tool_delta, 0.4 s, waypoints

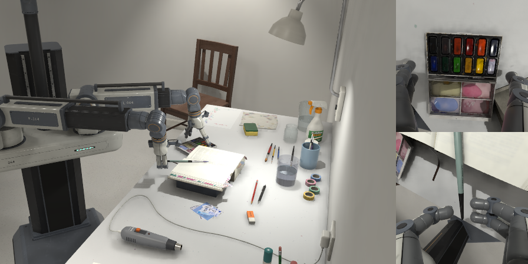R -118 799 1401, 8 91 41, 3 41 -91, 23, tips 0 -21 129, 12 19 130, -12 19 130. L 26 840 1676, 14 98 14, 66 2 -76, 126, tips 0 79 143, 12 -79 144, -12 -79 144. Camera 872, 1 43 90, 100 -3 0

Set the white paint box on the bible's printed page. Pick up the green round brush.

R500500508500500500499t500501500i500499501m500499501 L500500517i500500500m500500500
